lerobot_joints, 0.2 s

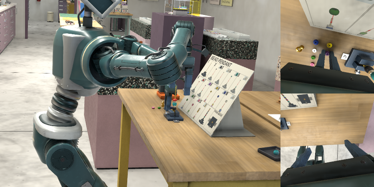R joints 116 78 -89 131 -67 107 -123, 297 -301 1054, 0 -1 -100, 0 -100 1, 110. L joints 87 29 -97 100 -94 82 -118, 443 86 865, 0 0 -100, -17 -99 0, 15. Torso joints 359. Base. Camera -395 -1645 1383, 36 90 -23, 93 -36 6
{"right_j1.pos": 116.2, "right_j2.pos": 77.9, "right_j3.pos": -88.7, "right_j4.pos": 131.3, "right_j5.pos": -67.5, "right_j6.pos": 106.7, "right_j7.pos": -123.3, "right_grip.pos": 100, "left_j1.pos": 87.1, "left_j2.pos": 29.0, "left_j3.pos": -97.4, "left_j4.pos": 99.8, "left_j5.pos": -93.8, "left_j6.pos": 81.7, "left_j7.pos": -118.5, "left_grip.pos": 13, "t1.pos": 358.7, "forward.pos": 0.0, "left.pos": 0.0, "turn_left.pos": 0.0}

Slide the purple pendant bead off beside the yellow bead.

{"right_j1.pos": 116.2, "right_j2.pos": 77.9, "right_j3.pos": -88.7, "right_j4.pos": 131.3, "right_j5.pos": -67.5, "right_j6.pos": 106.7, "right_j7.pos": -123.3, "right_grip.pos": 100, "left_j1.pos": 87.1, "left_j2.pos": 29.0, "left_j3.pos": -97.4, "left_j4.pos": 99.8, "left_j5.pos": -93.8, "left_j6.pos": 81.7, "left_j7.pos": -118.5, "left_grip.pos": 27, "t1.pos": 358.7, "forward.pos": 0.1, "left.pos": 0.0, "turn_left.pos": 0.0}
